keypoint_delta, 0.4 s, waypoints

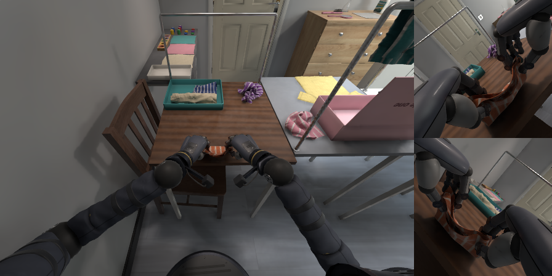R 89 493 379, -23 86 45, -40 -50 77, 0, tips 16 42 122, 21 57 125, 4 57 124, -12 54 122, -27 56 109. L -9 494 377, 21 87 45, -36 50 -79, 0, tips 16 -43 122, 21 -58 125, 4 -59 124, -13 -54 122, -27 -56 109. Base. Head -4 48. Camera 1347, 0 74 67, 100 0 0

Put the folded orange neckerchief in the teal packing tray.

R486461545499500502499500501t500505498i499495498m500499500r500500500l500500500 L484462545498501499501496506t500494498i500507498m500502499r500501500l500500500 B500500500
